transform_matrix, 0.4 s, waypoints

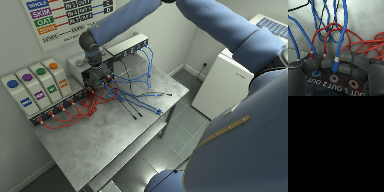R 823 -87 104, 7 -18 -98, 4 98 -18, 8, tips 0 -15 157, 15 14 159, -15 15 159. Base. Camera 244 391 898, 31 -55 -77, -80 -59 10
matrix: -0.997 0.039 0.071 0.823 0.025 0.983 -0.184 -0.087 -0.077 -0.182 -0.980 0.104; gripper: 0.008; thumb: 0.000 -0.015 0.157; index: 0.015 0.014 0.159; middle: -0.015 0.015 0.159
base: 0.000 0.000 0.000

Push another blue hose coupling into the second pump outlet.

matrix: -0.997 0.038 0.072 0.823 0.024 0.982 -0.185 -0.089 -0.077 -0.182 -0.980 0.103; gripper: 0.000; thumb: 0.000 -0.006 0.152; index: 0.015 0.008 0.156; middle: -0.015 0.007 0.155
